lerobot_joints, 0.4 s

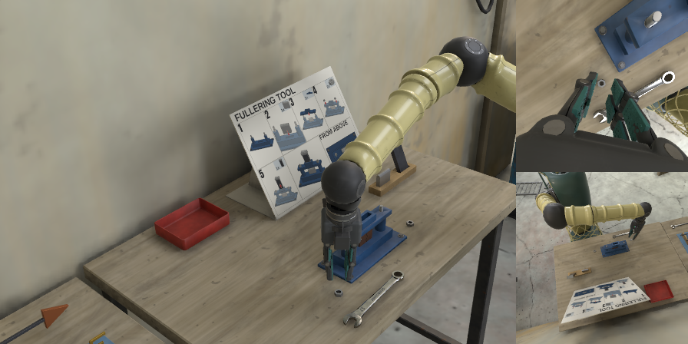R joints 117 -2 73 87 -65 -80 -35, 661 268 77, 6 -9 -99, -90 -44 -2, 27. Torso joints 455. Base. Camera 223 1330 988, 44 -74 -50, -87 -48 -5
{"j1.pos": 117.2, "j2.pos": -1.9, "j3.pos": 72.8, "j4.pos": 86.6, "j5.pos": -65.3, "j6.pos": -79.8, "j7.pos": -34.7, "grip.pos": 24, "t1.pos": 454.9, "forward.pos": 0.0, "left.pos": 0.0, "turn_left.pos": 0.0}

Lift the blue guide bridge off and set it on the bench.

{"j1.pos": 126.4, "j2.pos": 0.1, "j3.pos": 72.3, "j4.pos": 95.7, "j5.pos": -75.5, "j6.pos": -85.0, "j7.pos": -53.1, "grip.pos": 60, "t1.pos": 454.9, "forward.pos": 0.0, "left.pos": 0.0, "turn_left.pos": 0.0}
